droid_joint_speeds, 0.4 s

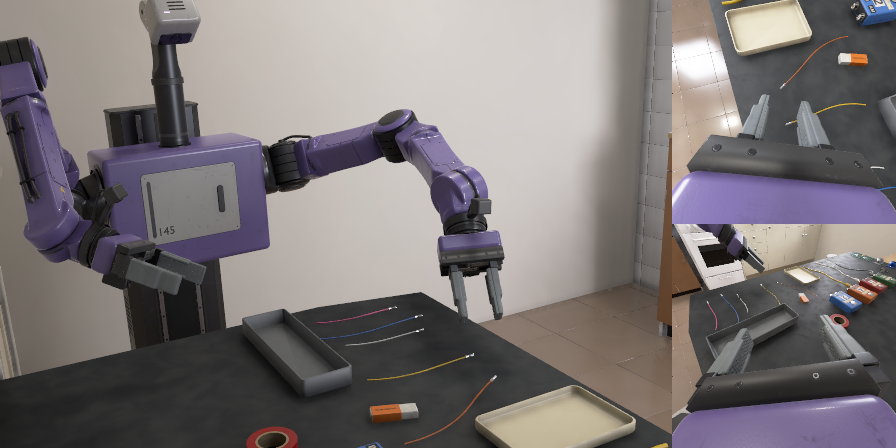R joints 163 9 -5 122 114 -56 42, 553 -151 157, 62 71 -33, 78 -58 22, 94. L joints 112 36 56 65 110 40 -23, 757 233 77, 63 -31 -71, -50 -87 -6, 41. Torso joints 602. Camera 1538 -418 503, -85 45 -27, 48 87 -6

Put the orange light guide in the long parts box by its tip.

[0.00, 0.00, 0.00, 0.00, 0.00, 0.00, 0.00, 0.00, -0.15, -0.14, 0.08, -0.26, 0.06, 0.03, -0.12, 0.57, 0.000]
